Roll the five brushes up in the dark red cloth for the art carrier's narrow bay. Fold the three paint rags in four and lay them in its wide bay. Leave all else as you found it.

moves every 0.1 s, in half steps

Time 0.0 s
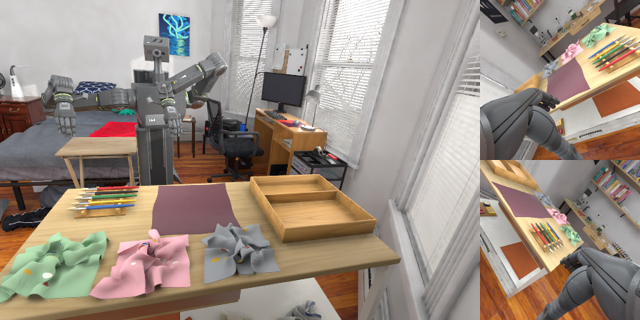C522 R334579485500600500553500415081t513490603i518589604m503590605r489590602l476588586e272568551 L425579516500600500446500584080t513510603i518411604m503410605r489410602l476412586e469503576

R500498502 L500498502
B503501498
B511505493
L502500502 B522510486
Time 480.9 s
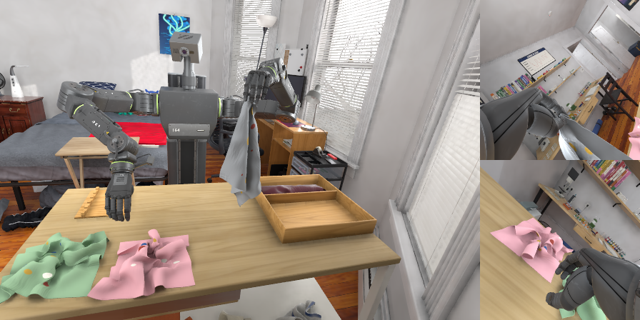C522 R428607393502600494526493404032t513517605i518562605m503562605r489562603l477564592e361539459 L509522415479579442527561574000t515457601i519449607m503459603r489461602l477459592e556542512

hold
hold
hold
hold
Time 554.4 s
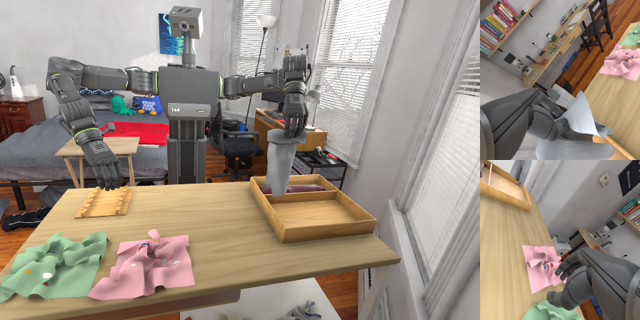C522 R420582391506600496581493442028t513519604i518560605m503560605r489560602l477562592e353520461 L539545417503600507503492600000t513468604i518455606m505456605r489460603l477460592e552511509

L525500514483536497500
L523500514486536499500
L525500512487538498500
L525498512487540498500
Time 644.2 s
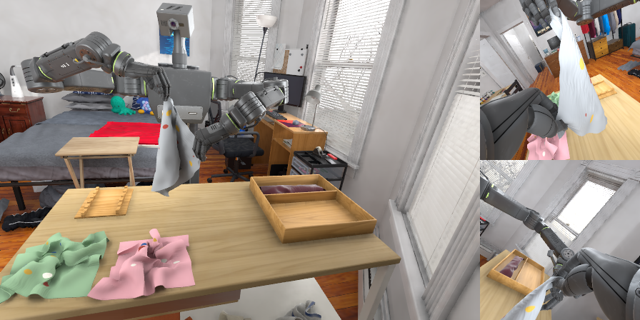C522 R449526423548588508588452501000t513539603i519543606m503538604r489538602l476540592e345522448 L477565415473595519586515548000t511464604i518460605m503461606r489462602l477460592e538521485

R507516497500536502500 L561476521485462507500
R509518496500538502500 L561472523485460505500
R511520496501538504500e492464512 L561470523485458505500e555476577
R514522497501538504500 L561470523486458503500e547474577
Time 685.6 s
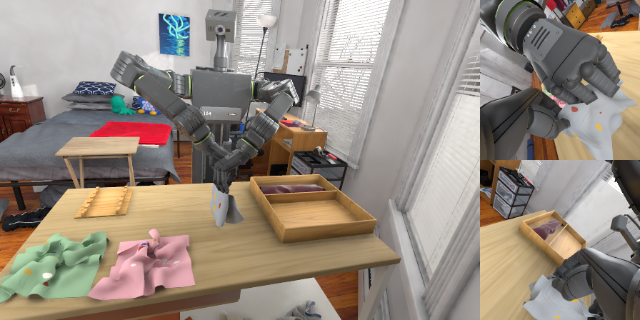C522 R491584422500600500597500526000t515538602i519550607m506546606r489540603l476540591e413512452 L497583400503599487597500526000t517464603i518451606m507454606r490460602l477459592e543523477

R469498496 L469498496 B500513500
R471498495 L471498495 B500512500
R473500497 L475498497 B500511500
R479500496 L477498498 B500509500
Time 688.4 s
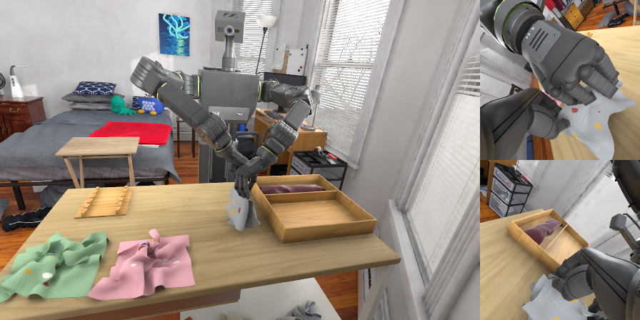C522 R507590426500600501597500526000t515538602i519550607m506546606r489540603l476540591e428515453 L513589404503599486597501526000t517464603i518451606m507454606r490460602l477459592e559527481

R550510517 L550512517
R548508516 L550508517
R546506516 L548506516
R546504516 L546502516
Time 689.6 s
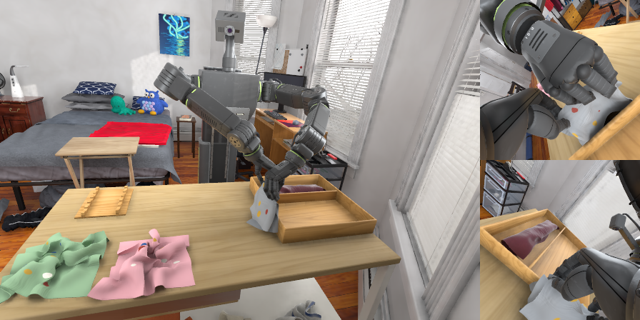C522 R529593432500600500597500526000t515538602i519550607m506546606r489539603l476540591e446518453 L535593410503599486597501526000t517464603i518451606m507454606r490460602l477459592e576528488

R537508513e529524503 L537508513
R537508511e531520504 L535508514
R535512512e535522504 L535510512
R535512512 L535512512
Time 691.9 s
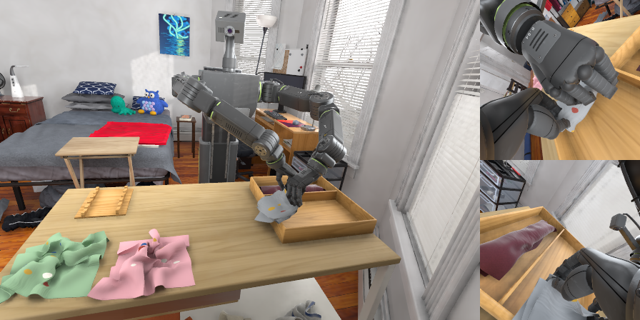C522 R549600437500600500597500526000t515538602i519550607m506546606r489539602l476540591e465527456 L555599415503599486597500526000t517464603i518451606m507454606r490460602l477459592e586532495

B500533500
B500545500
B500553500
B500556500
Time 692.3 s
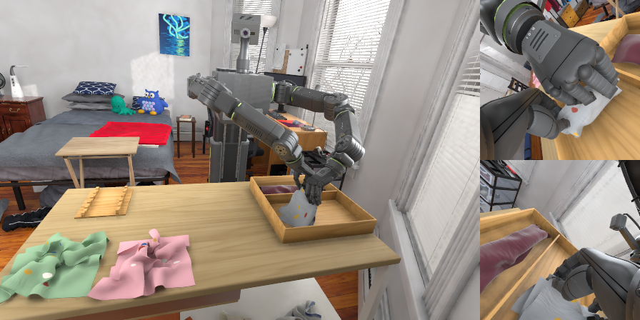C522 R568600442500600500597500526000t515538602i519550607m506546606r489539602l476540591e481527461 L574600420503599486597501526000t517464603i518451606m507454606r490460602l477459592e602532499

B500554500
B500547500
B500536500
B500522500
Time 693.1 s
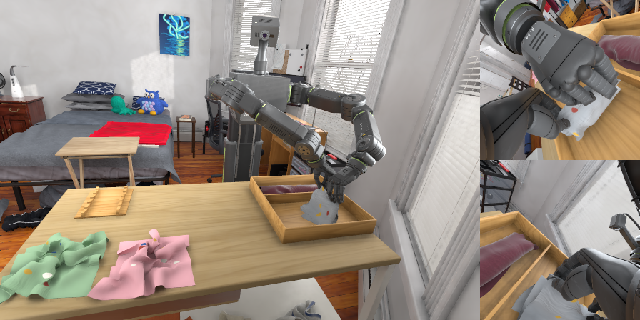C522 R585600447500600500597500526000t515538602i519550607m506546606r489539602l476540591e501527466 L590599425503599486597500526000t517464603i518451606m507454606r490460602l477459592e623532504

L505500505500500500500
hold
hold
hold
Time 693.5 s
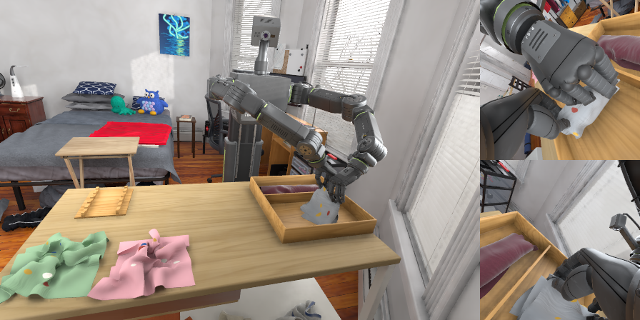C522 R586600447500600500597500526000t515538602i519550607m506546606r489539602l476540591e501527466 L592600425503599486597500526000t517464603i518451606m507454606r490460602l477459592e623532504

hold
hold
hold
R503500504 L503500504
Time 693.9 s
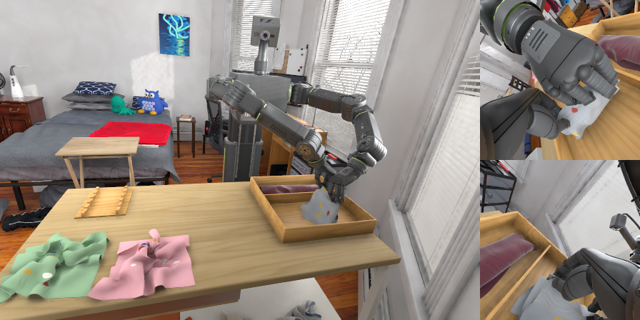C522 R586600447500600500597500526000t515538602i519550607m506546606r489539602l476540591e501527466 L591600425503599486597500526000t517464603i518451606m507454606r490460602l477459592e623532504

R507502505 L507502505
R514504508 L514504508
R520506510 L520506510502500500500
R525508512e522526508 L525508512e500506500
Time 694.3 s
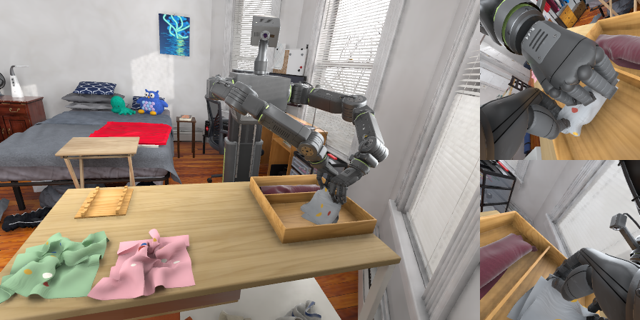C522 R588601448500600501597500526000t515538602i519550607m506546606r489539602l476540591e503528467 L594601426503599487597500526000t517464603i518451606m507454606r490460602l477459592e624533505

R525510512e522530510 L527510511e502514502
R524512510e523532512 L524512510502500500500
R522514510e523532512 L522514510
R520516510e521534512 L520516509502500502500
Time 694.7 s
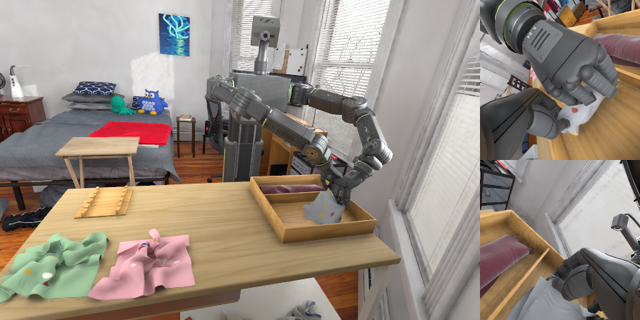C522 R593604449499600500597500526000t515538602i519550607m506546606r489539602l476540591e507532469 L598603428503599488597500526000t517464603i518451606m507454606r490460602l477459592e625534506

R518516511 L520516509
R518516509 L518516509502500500500
R516518509 L516518509502500500500
R516518509e519534517 L516518509
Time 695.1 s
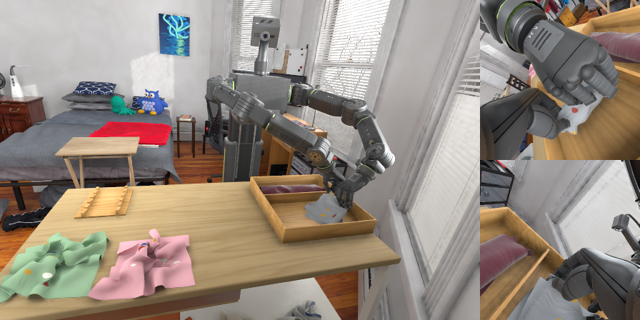C522 R596607450500600500597500526000t515538602i519550607m506546606r489539602l476540591e510537471 L602606429503599489597500526000t517464603i518451606m507454606r490460602l477459592e625537507

R514518510 L516518507
R512518508 L514518508502500500500
R511518506 L512516508
R509516506e515528517 L509516506
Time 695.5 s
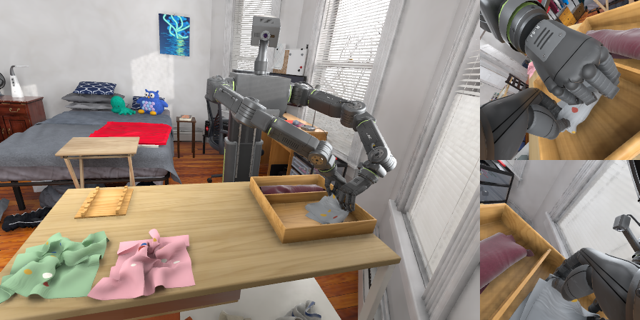C522 R599610451500600501597500526000t515538602i519550607m506546606r489539602l476540591e513541473 L604609429502599490597500526000t517464603i518451606m507454606r490460602l477459592e625539507

R509516506e515530517 L509516506502500500500
R510516508498500498500e515530516 L509518506
R510518508e518528519 L509518506
R507516507e517526517 L507516507502500500500
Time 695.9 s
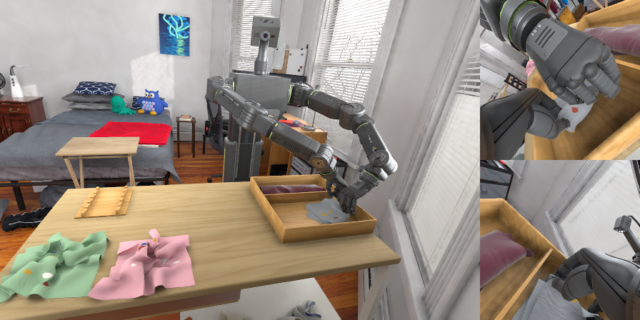C522 R601613452500600500597500526000t515538602i519550607m506546606r489539602l476540591e515545475 L606613430502600491597500526000t517464603i518451606m507454606r490460602l477459592e624541506

R505514505 L505514507
R501510506
hold
R496500503
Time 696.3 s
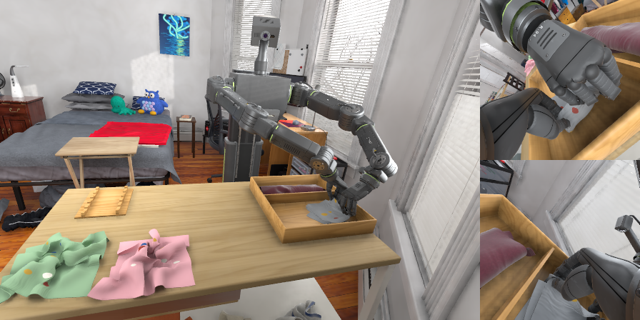C522 R601615452500600500597500526000t515538602i519550607m506546606r489539602l476540591e517548477 L607614431502600491597500526000t517464603i518451606m507454606r490460602l477459592e623543506

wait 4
R496496503
hold
hold
hold
Rt504530480i497473487 Lt502466477i498525487
Rt502521488i497481491m498493495r500505500l499505501 Lt499476487i499517492m497507496r499495500l499496501
Rt499499499i499497497m497505499r500514501l499513502 Lt496498497i499502497m496495499r499485501l499489501
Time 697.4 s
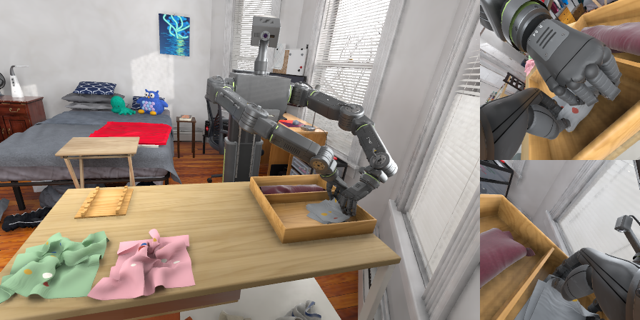C522 R601615452500600500597500526000t515538602i522548606m505547606r489542602l476543592e517548477 L607614431502600491597500526000t518464603i519451606m506453606r489458602l476456592e624543506

Rt498483503i499509499m499512500r499521501l500519501 L498498502t495515501i499490499m497488500r500484500l500484500
Rt498479503i496513499m499512499r500515500l501514500 Lt494519502i499489499m498487500l501484499
Rt499480503i498512500m499510500r501508499l501507499 Lt496520502i500489500m499490500r501492499l501490499
Rt500492501i498505500m499504500l501504499 Lt499508501i500496500m500496500
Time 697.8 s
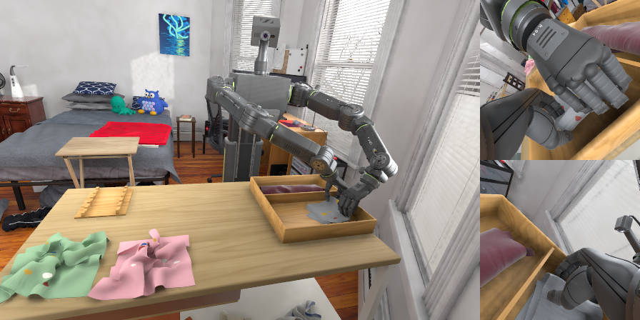C522 R601615452500600500597500526029t512518605i518560605m503560605r489559603l476559592e517548477 L607614431502600492597500526029t512482605i518440605m503440605r490442602l477439592e623543506

Rt500499500i499501500 Lt500501500l500498500
hold
Ri500499500l500501500e503510506 Li500501500m500501500r500499500
hold
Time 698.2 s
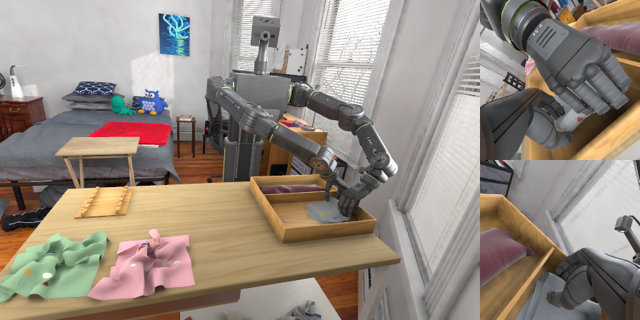C522 R601615452500600500597500526028t512519604i517560605m503560605r490560602l477561592e517548477 L607614430502600492597500526028t512482605i518440605m504440605r490440602l477438592e623543506

R497496505 L499498504
hold
R499496504e505510505
Re505516507 L500496502
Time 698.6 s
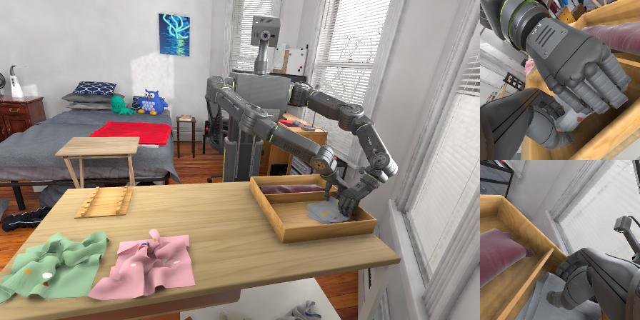C522 R602615453500600500597500526028t512519604i517560605m503560605r490560602l477561592e517549477 L607614431502600492597500526028t512481605i518441605m503441605r490440602l477438592e623543506

R501494504 L501494504
R501492504 L503490504
R501486504 L503486506
R501482504 L503482504
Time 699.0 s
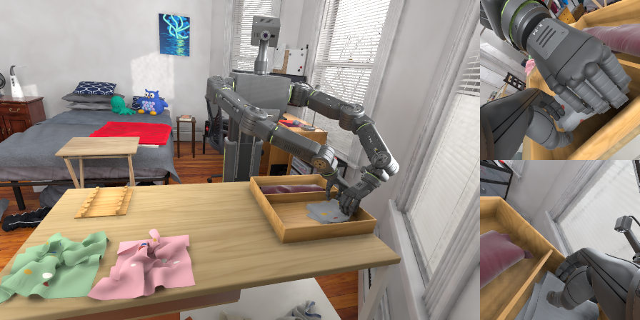C522 R602613453500600500597500526028t512519604i517560605m503560605r490560602l477561592e517550477 L608613431502600491597500526028t512481605i518441605m503441605r490440602l477438592e624542507

R501478504 L501480504
R501478504 L501478504
R499474504 L499474504
R496472503e497494494 L498470502
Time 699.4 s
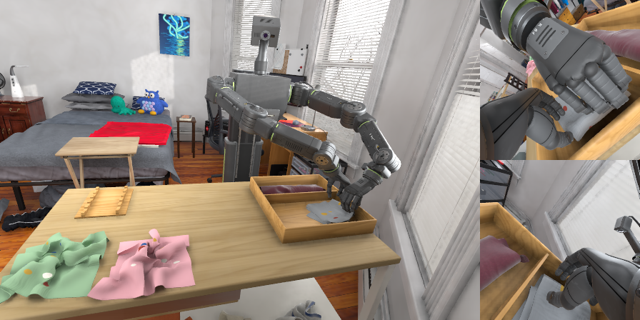C522 R603610453500600500597500526028t512519604i517560605m503560605r490560602l477561592e517548477 L609610431502600491597500526028t512481605i518441605m503441605r490440602l477438592e625540507

R494466503e492494491 L496466501
R494462503e492490491 L494462501498500500500
R492460501 L494460501
R492458499 L494458501
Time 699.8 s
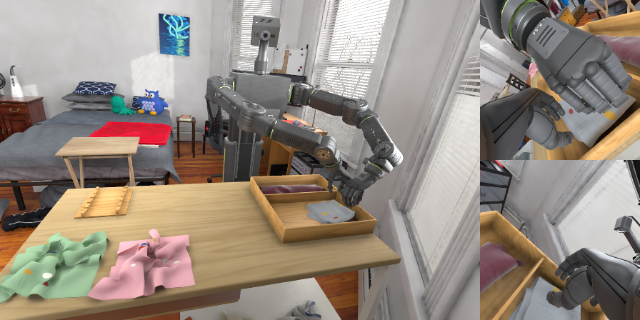C522 R602604453500600500597500526028t512519604i517560605m503560605r490560602l477561592e514546475 L608604431502600491597500526028t512481605i518441605m503441605r490440602l477438592e627537508

R492460501 L494462501
R492464501 L494464501
R492472501 L494472501498500500500
R494480503 L494478501
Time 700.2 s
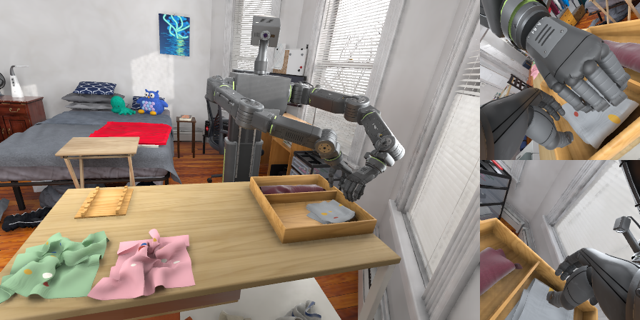C522 R602599453500600500597500526028t512519604i517560605m503560605r490560602l477561592e512542473 L608599430502599490597500526028t512481605i518441605m503441605r490440602l477438592e628533509

R496488503
hold
hold
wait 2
Le492496489
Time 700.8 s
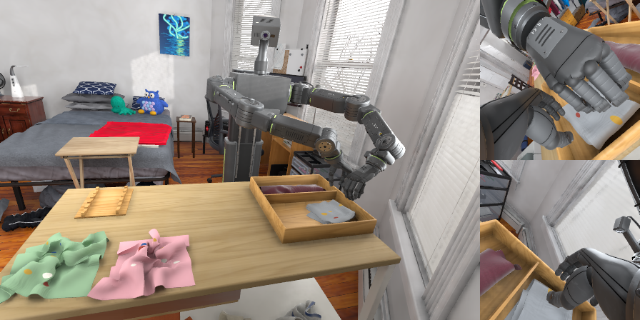C522 R602598453500600500597500526028t512519604i517560605m503560605r490560602l477561592e512542472 L608598430502599490597501526028t512481605i518441605m503441605r490440602l477438592e629533509

hold
L498496502500500498500e489484486
Re508480501 Le492488489
Re512464500
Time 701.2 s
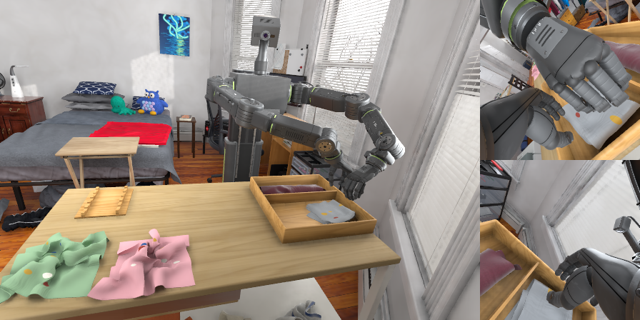C522 R602598453500600500597500526028t512519604i517560605m503560605r490560602l477561592e512541472 L608598430502599490597500526028t512481605i518441605m503441605r490440602l477438592e628530508

Re519448503
Re520448507 L496498503
Re526452509
Re525458512
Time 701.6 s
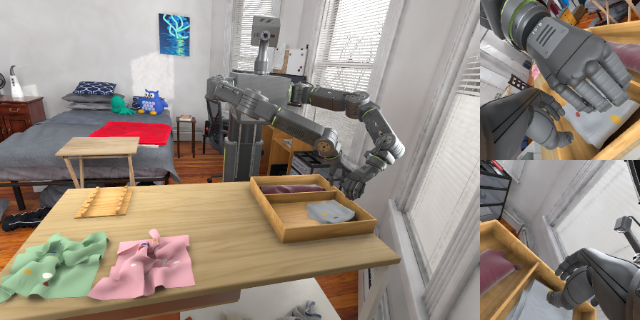C522 R602598453500600500596500526028t512519604i517560605m503560605r490560602l477561592e514532473 L608597430503599490597500526028t512481605i518441605m503441605r490440602l477438592e628530508

Re528462517 Le495504497
R494496501t500503500i500498500m500497500r500497500l500497500 Lt500497500i500502500m500503500r500502500l500503500
R488494500500502500500t500505500i500496500m500495500r500495500l500495500e512472508 L496496503t500495500i500504500m500505500r500505500l500505500
R479492498t500505500m500495500r500495500l500495500e493480497 L494492501t500495500i500504500m500505500l500505500
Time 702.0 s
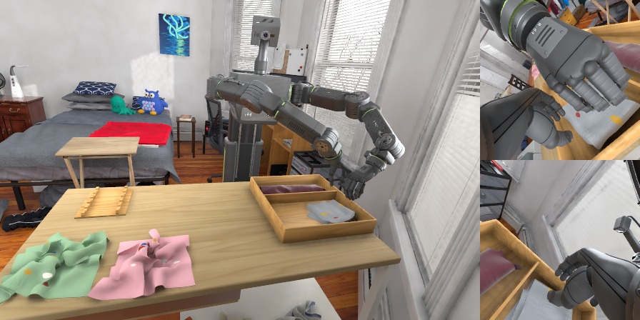C522 R601598453500600500597500526024t512521604i517558605m503558605r490557602l477559592e517526474 L608597430503599490597500526023t512479605i518442605m503443605r490442602l477441592e628530508

R462486495502504500500t500504500i500496500m500496500e473474485 L490486500500498500500t500498500i500502500m500501500r500504500
R448480491502504500500t501508498i500496499m500498499e451472475 L486482501t501491498i500504499m500502499l500502500
R435476488502506500500t500501500i500499500m500499500e431472468 L484480499502498500500t500499500i500501500m500501500
R426474485500506500500t500505499i500498500m500498500e422476466 L482478499502496500500t500494498i500503499m500502499
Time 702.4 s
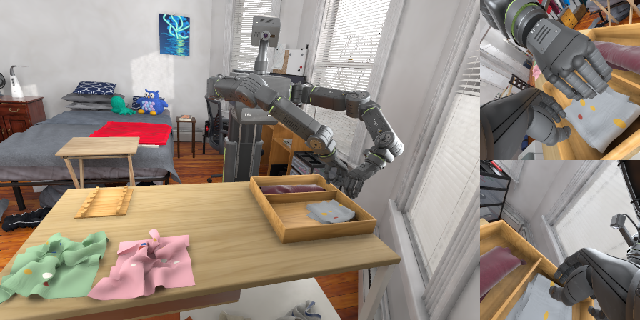C522 R595595451500600500597500524013t513528604i517553605m503554605r490554602l477556592e511520471 L606595430503599490596500527013t513473604i518446605m504446605r490446602l477444592e628528508

R424474484500508500500t501512496i500494498m500496499e417482467 L481476497502496502500t501488496i500507499m500504499
R424476484500508500500t500498500i500500501m500500501e419488470 L480476500502494502500t500499500i500499500m499500500
R426478485500510500500i500502501m500502501e425484477 L480480500502494502500t500497499i500501500m500501500
R426480483500512500500 L480480500500490502500t499509503i500496501m500498501
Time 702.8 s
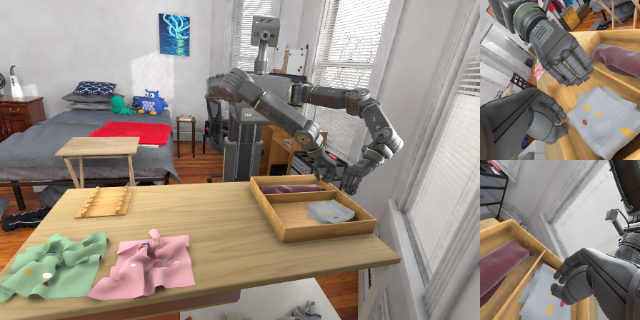C522 R583592448501600500598499519011t513529603i517553605m503553605r490554602l477556592e497517466 L603592429502600492596500529007t513468603i518448604m503448605r490446602l477444592e628526508

R425480481502516498500m500501500 L480482500500486502500
R425482481501520496500t500498501 L478482500501482504500
R423484480501524496500 L476482500501478506500
R421486478501526494500 L474482501499474506500
